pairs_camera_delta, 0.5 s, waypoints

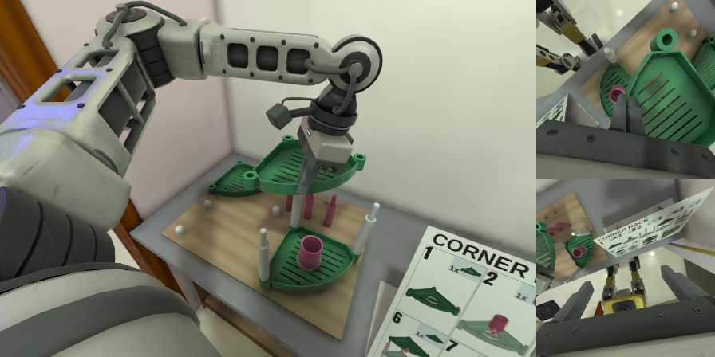R 306 -38 115, 0 77 64, 76 41 -50, 110. L 64 13 407, -21 77 61, -9 -63 77, 2. Base. Head 40 39. Camera 551, 0 -77 -63

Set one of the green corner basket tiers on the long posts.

R: position x=+0 y=-1 z=+0 | L: position x=+21 y=+35 z=-10 rotation rx=+0.2 ry=+0.6 rz=+0.1 grip=-2 | base forward=+0 left=+0 turn_left=+0.0
